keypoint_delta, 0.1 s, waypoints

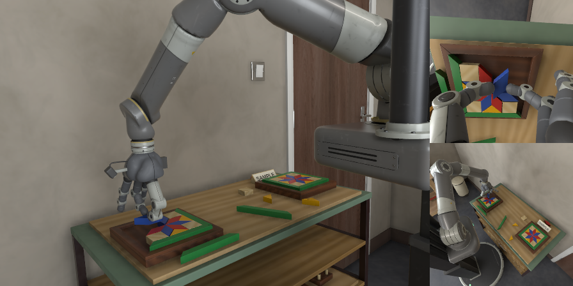R -192 304 806, -1 100 1, -61 -1 79, 21, tips 0 -25 158, 30 111 167, 0 19 160, -30 111 167. Base. Camera 1182, -1 14 99, 100 5 0

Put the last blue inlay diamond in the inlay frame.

R498501497492499513510500489t500502499i500500500m500497499r500500500 B500500500
